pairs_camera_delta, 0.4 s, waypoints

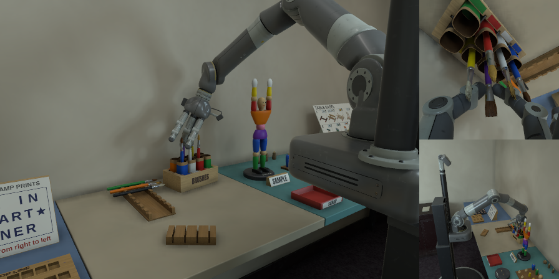R -98 5 1136, -40 91 10, -5 9 -99, 9, tips 0 -17 176, 30 118 163, 0 15 178, -30 118 163. Base. Camera 403, 0 -98 -20

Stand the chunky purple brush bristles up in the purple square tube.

position x=+0 y=+12 z=+2 rotation rx=+0.1 ry=+0.0 rz=+0.0 grip=-9 thumb thumb_x=+0 thumb_y=+2 thumb_z=+0 index index_x=+0 index_y=+1 index_z=-1 middle middle_x=+0 middle_y=-3 middle_z=-1 ring ring_x=+0 ring_y=+3 ring_z=-3 | base forward=+0 left=+0 turn_left=+0.0
